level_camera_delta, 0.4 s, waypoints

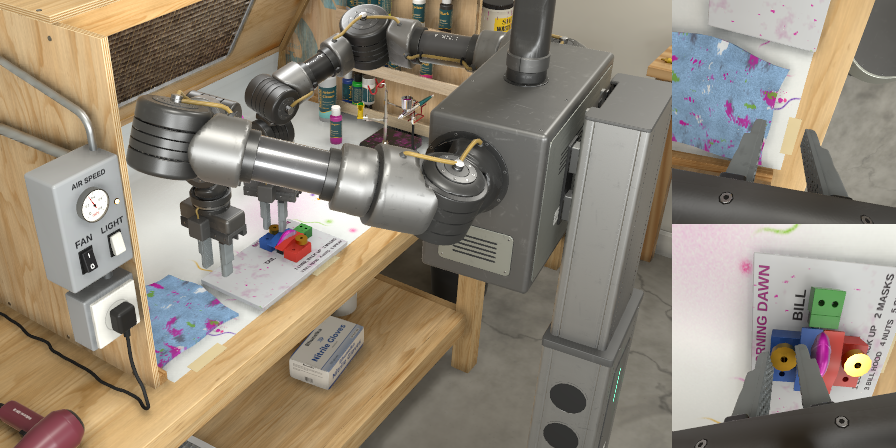R -133 968 1535, 0 100 0, 96 0 -29, 23. L -214 880 1262, 0 100 0, 81 0 -58, 35. Base. Camera 1025, 0 53 85, 100 1 0

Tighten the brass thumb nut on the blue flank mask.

R500501500500617500491 L500500500 B500500500
